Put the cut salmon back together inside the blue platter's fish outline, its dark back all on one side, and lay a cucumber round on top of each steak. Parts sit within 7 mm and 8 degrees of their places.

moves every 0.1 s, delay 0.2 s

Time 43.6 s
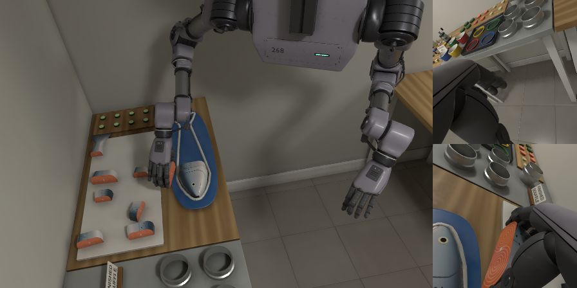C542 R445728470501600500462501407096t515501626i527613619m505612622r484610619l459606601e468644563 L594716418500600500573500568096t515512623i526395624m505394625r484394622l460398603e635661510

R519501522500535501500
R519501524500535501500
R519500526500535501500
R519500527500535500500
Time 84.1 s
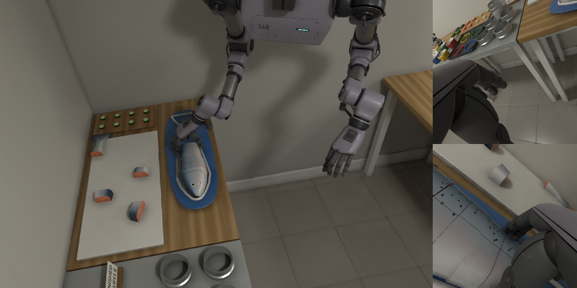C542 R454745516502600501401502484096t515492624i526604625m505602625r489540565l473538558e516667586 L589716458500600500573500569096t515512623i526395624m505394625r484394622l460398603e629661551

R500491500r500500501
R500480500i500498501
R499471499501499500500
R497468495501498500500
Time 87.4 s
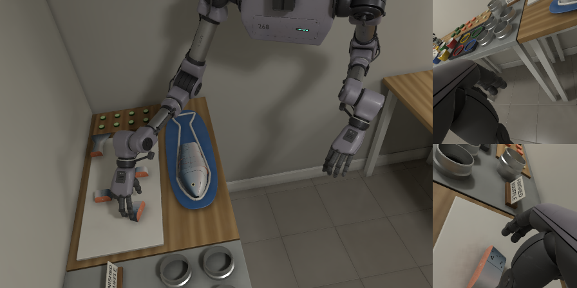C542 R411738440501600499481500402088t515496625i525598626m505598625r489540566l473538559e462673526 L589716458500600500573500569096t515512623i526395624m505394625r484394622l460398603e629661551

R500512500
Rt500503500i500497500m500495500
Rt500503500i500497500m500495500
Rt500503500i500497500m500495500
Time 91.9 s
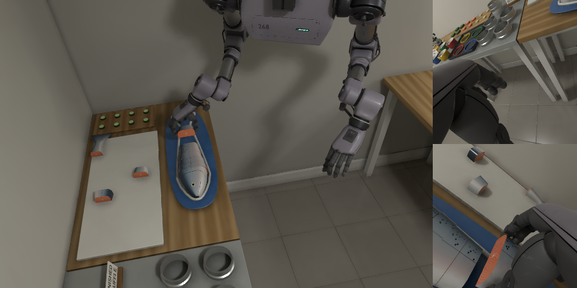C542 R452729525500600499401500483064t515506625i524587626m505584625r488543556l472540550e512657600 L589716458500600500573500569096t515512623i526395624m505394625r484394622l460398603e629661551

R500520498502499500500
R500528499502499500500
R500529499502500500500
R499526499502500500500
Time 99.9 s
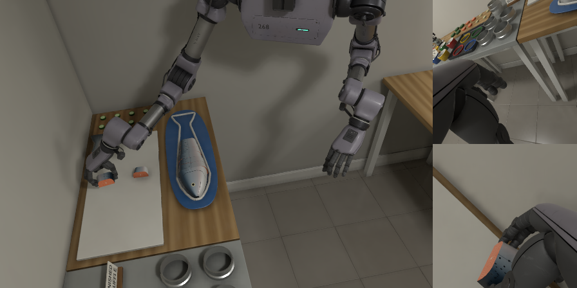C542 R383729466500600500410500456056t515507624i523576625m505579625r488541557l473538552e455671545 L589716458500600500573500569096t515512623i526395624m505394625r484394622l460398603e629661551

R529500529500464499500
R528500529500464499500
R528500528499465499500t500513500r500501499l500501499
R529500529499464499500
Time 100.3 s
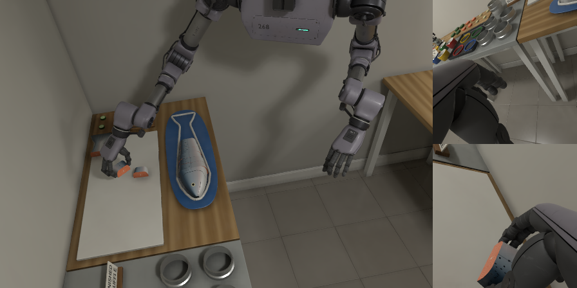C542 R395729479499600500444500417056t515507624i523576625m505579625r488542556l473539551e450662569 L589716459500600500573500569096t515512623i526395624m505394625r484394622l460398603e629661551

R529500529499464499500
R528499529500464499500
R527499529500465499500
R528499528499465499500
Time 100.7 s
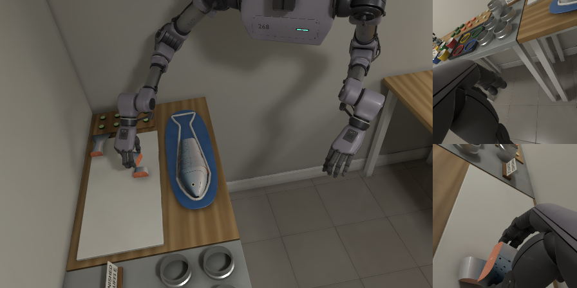C542 R410729492500600500500500400056t514506625i523576625m505579625r488543555l472540551e440645582 L589716458500600500573500569096t515512623i526395624m505394625r484394622l460398603e629661551

R528500529500465499500
R528500529500465499500t502514500
R527500528500465499500
R527499529500464500500
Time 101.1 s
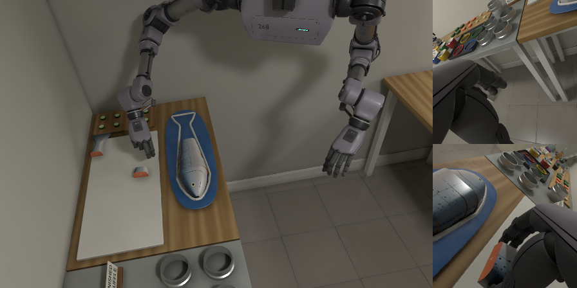C542 R421729503500600499543500410056t514506625i523576625m505579625r488543555l472540551e431630584 L589716458500600500573500569096t515512623i526395624m505394625r484394622l460398603e629661551

R527500529500465500500
R527500529500465500500
R528500529500464500500
R527500528501464500500
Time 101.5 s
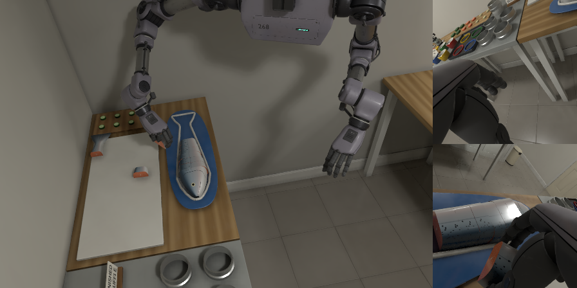C542 R435729517500600499586499448056t515507625i523576626m505579625r488543555l472540551e430626584 L589716458500600500573500569096t515512623i526395624m505394625r484394622l460398603e629661551

R527500528501465500500
R526501527500467500500
R521501523500473500500
R515500517501479500500
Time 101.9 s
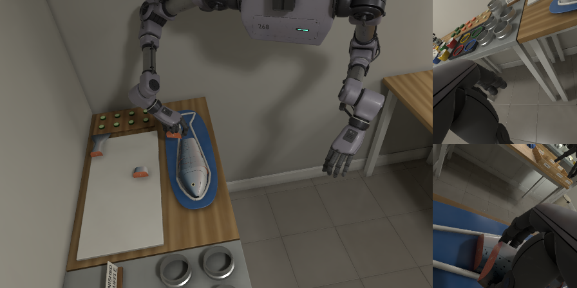C542 R445729527501600499600499491056t515507625i523576626m505579625r488543555l472540551e434630588 L589716458500600500573500569096t515512623i526395624m505394625r484394622l460398603e629661551

R508500509501488500500
hold
R501500501
hold
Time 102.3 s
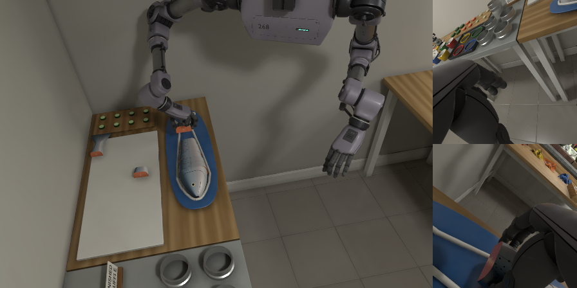C542 R451729533501600499598499517056t515507625i523576626m505579625r488543555l472540551e438634590 L589716458500600500573500569096t515512623i526395624m505394625r484394622l460398603e629661551

hold
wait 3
R499500499
hold
hold
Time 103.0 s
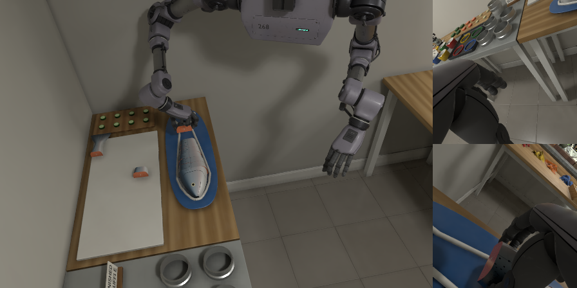C542 R451729533501600500599499517056t515507625i523576626m505579625r488543555l472540551e438634590 L589716458500600500573500569096t515512623i526395624m505394625r484394622l460398603e629661551

hold
R501500500500499501500
R503502500
R504507500499499500500
R504514500499499500500
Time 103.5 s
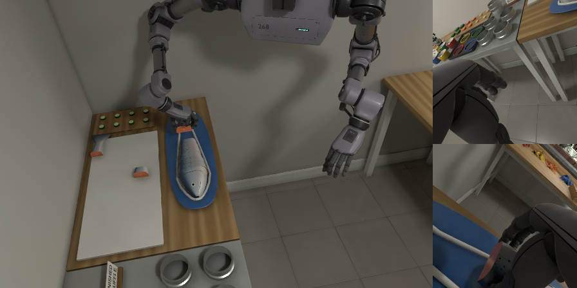C542 R451729533500600500598500518056t515507625i523576626m505579625r488543555l472540551e439635590 L589716458500600500573500569096t515512623i526395624m505394625r484394622l460398603e629661551

R502524500
R502531500
R501530500
R500522499
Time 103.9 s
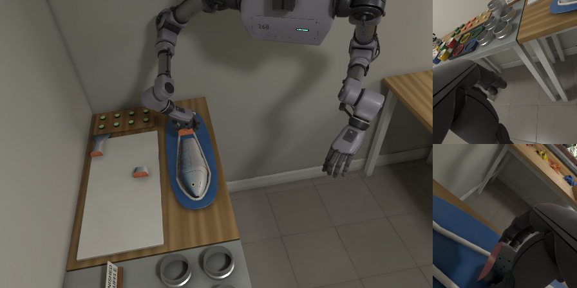C542 R452737533501600499598500519056t515507625i523576626m505579625r488543555l472540550e450648590 L589716458500600500573500569096t515512623i526395624m505394625r484394622l460398603e629661551

R500513499
R501506498t501510500i500494499m500496499
Rt500503500i500498500m500499500
R500501499t500499500i500501500m500501500
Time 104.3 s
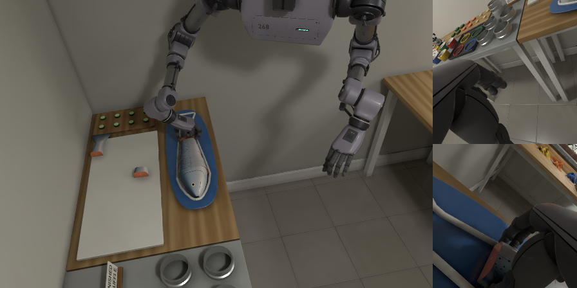C542 R453745533500600499598500519056t515506625i523576625m505579625r488543555l472540550e457656588 L589716458500600500573500569096t515512623i526395624m505394625r484394622l460398603e629661551

hold
Ri500501500m500501500
Rt501500500i500501500m500501500
Rt500498500i500503500m500503500
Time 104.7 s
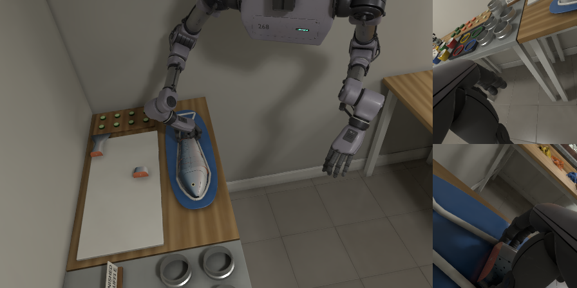C542 R453745532500600499598500519060t515504625i523577626m505580625r488543555l472540550e457656587 L589716458500600500573500569096t515512623i526395624m505394625r484394622l460398603e629661551

Rt500494500i501509500m500508500r500499503l500499503
Rt500492500i501515500m500512500r500497506l501498505
Rt500495500r500498507l501498505
Rt500499500r500499506l500499505
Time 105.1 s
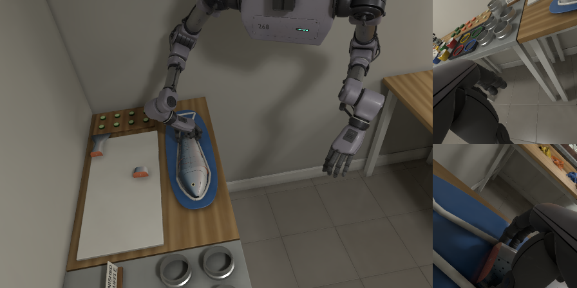C542 R453745532500600499598500519075t515498625i524588626m505589625r488541558l473539553e457656587 L589716458500600500573500569096t515512623i526395624m505394625r484394622l460398603e629661551

Rt500502500i500501500r500500504l500500504
R500499500t500503500r500500503
R500495500
R499488500t500502500
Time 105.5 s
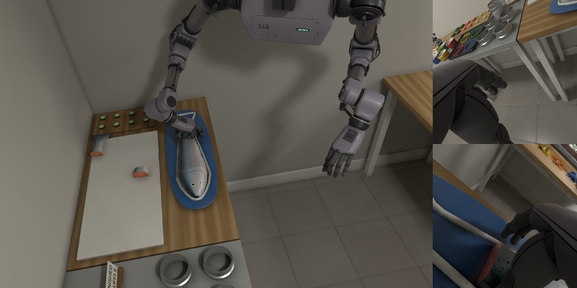C542 R453745532500600499598500519081t515498625i525593626m505593625r489540565l473538559e457656588 L589716458500600500573500569096t515512623i526395624m505394625r484394622l460398603e629661551

R499476500
R498467499m500498501
R494467495t500503500i500496500m500496501
R488474488t500503500m500496500
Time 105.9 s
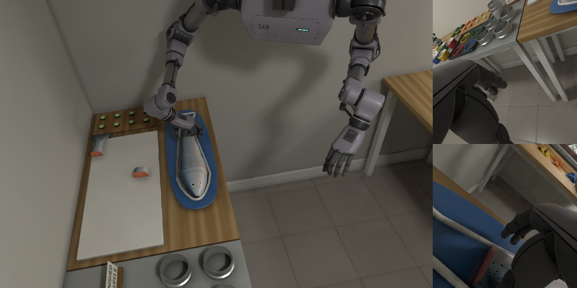C542 R453738532500600499598500519078t515500625i525593626m505593625r489541566l473538559e449647590 L589716458500600500573500569096t515512623i526395624m505394625r484394622l460398603e629661551

R478485478500501499500t500503500
R469494469500502499500t500502500m500498500
R462499463500503500500t500507500i500497500m500496500r500500498l500500499
R460501461500503500500t500501500i500499500m500501500r500499500l500500501
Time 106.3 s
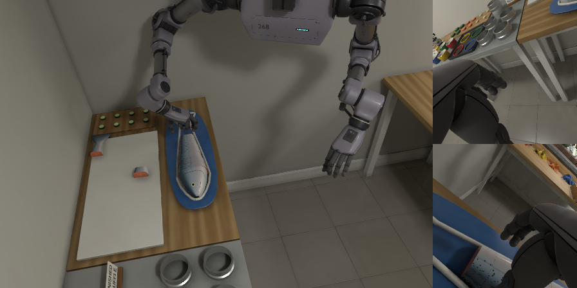C542 R446729526500600499598500518071t515503625i524590626m505589625r489541566l473538559e440643584 L589716459500600500573500569096t515512623i526395624m505394625r484394622l460398603e629661551

R459501461t500503500i500498500m500499500l500500501
R459501460500502501500t500497500i500501500m500502500r500500501
R459500460500503501500
R460500460501503501500
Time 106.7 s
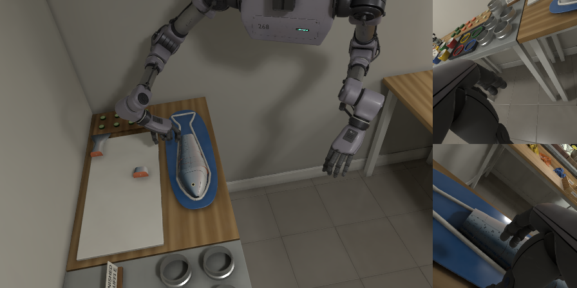C542 R426729507501600499599499514066t515507625i524588626m505588625r489540566l473538560e442657565 L589716458500600500573500569096t515512623i526395624m505394625r484394622l460398603e629661551

R461501462501502501500
R466501466500502501500
R475501477
R485500486501501501500
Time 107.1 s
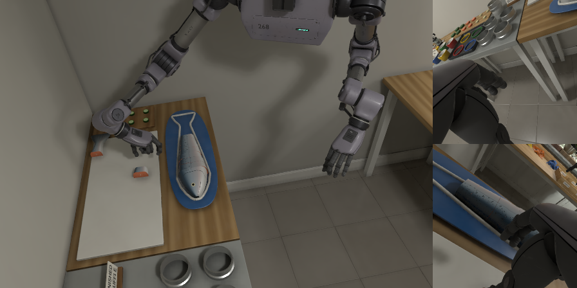C542 R411729491502600499599499510069t515504625i524589626m505589625r489540566l473538560e441661539 L589716458500600500573500569096t515512623i526395624m505394625r484394622l460398603e629661551

R494501494
R498501498
hold
hold
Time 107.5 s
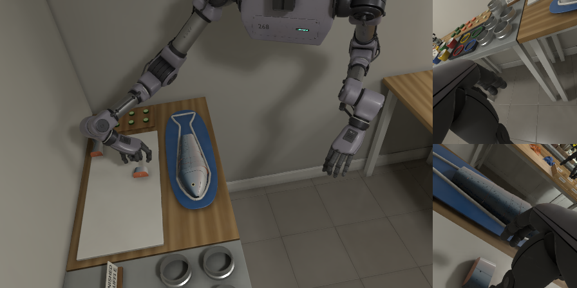C542 R407729487501600500600499509069t515504625i524589626m505589625r489540566l473538560e441660530 L589716458500600500573500569096t515512623i526395624m505394625r484394622l460398603e629661551

R507499501
R514499502
R522501505
R525501505
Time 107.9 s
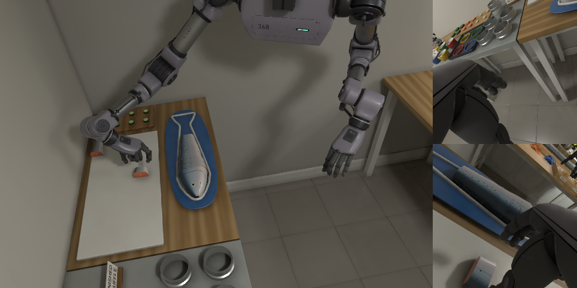C542 R409729488500600500600500509069t515504625i524589626m505589625r489540566l473538560e442661534 L589716458500600500573500569096t515512623i526395624m505394625r484394622l460398603e629661551

R519500503
R509500501
hold
hold
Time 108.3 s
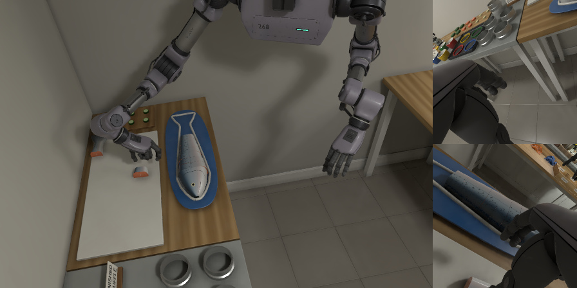C542 R417729489500600500600500509069t515504625i524589626m505589625r489540566l473538560e444663541 L589716459500600500573500569096t515512623i526395624m505394625r484394622l460398603e629661551

hold
B503497500
B509487499
B515478499
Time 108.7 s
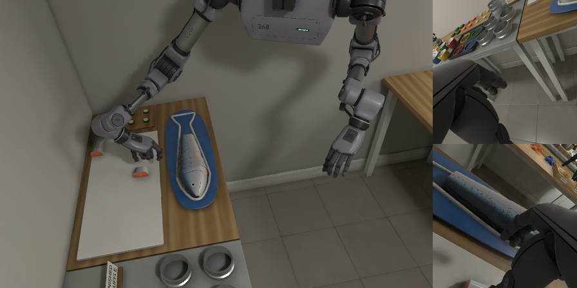C542 R417729489501600500600499509069t515504625i524589626m505589625r489540566l473538560e443663541 L589716458500600500573500569096t515512623i526395624m505394625r484394622l460398603e628661551

B516476499
B510484499
hold
hold
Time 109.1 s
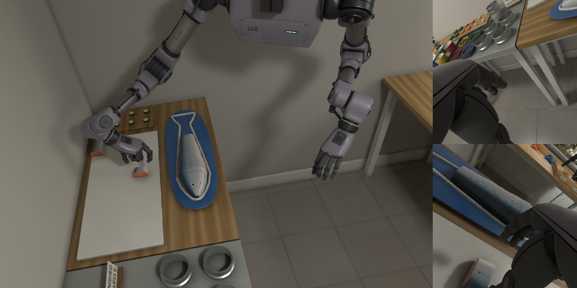C542 R406728487500600500600500509069t515504625i524589626m505589625r489540566l473538560e434663539 L578716456500600500573500568096t515512623i526395624m505394625r484394622l460398603e618661548

hold
hold
hold
hold
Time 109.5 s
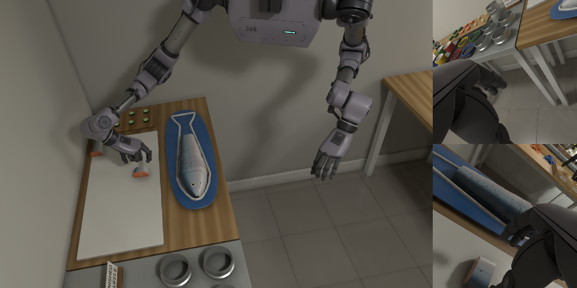C542 R407729487501600500600499509069t515504625i524589626m505589625r489540566l473538560e434663540 L579716456500600500573500568096t515512623i526395624m505394625r484394622l460398603e619661548

hold
R500504500
R500510500
R500519500
R500525501
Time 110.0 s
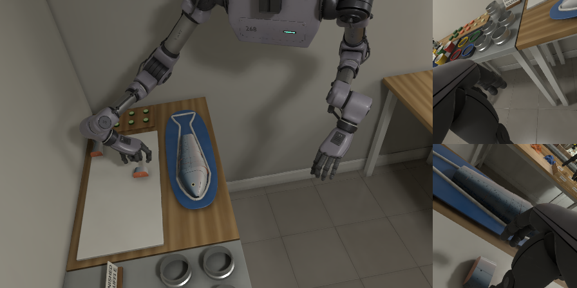C542 R407730487501600500600499509069t515504625i524589626m505589625r489540566l473538560e435664538 L579716456500600500573500568096t515512623i526395624m505394625r484394622l460398603e619661548

R500529501
R500528501500500501500i500499500m500498500
R500521500t500503500i500496500m500495500
R500514500m500495500
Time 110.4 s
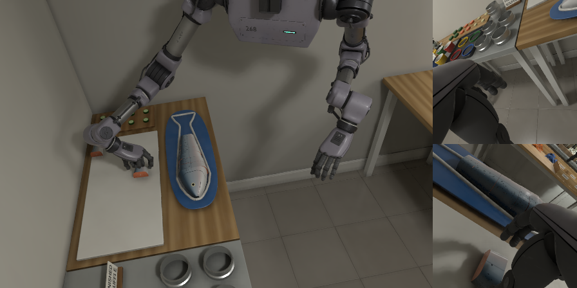C542 R407741488501600500600499509069t515504625i524589626m505589625r489540566l473538560e438666531 L579716456500600500573500568096t515512623i526395624m505394625r484394622l460398603e619661549

Ri500496500m500495500
R500502500t500503500i500496500m500495500
Ri500496500m500495500
Rt500503500i500495500m500495500
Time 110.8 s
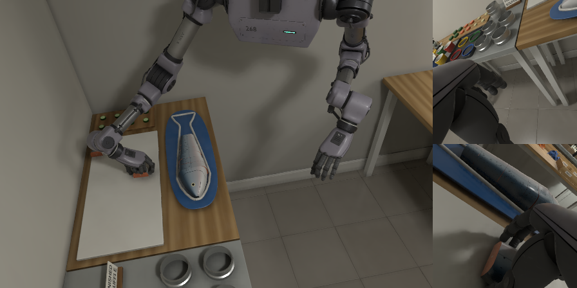C542 R407746488500600500600500509060t515507625i524583626m505582625r489540566l473538560e439666528 L579716456500600500573500568096t515512623i526395624m505394625r484394622l460398603e619661549

Rt500503500i500495500m500495500
Rt500504500i500495500m500499500
Rt500499500i499495500
Ri499494500
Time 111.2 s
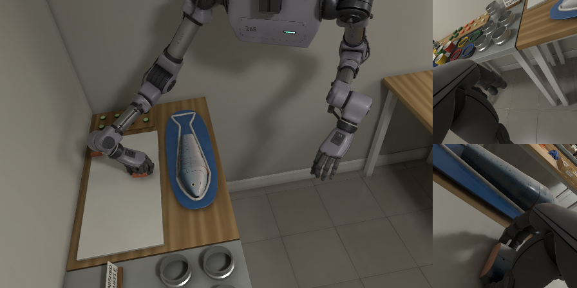C542 R407746488500600500600500509053t516509625i523577626m505578626r489540566l473538560e439666528 L579716456500600500573500568096t515512623i526395624m505394625r484394622l460398603e619661548

Rt500502500i500499500m500498500
Rt500510499i500498499m500496499r500500499l500500499
Rt501516499i500496499m500494499r500500497l500500497
Rt501515499i500494499m500493498
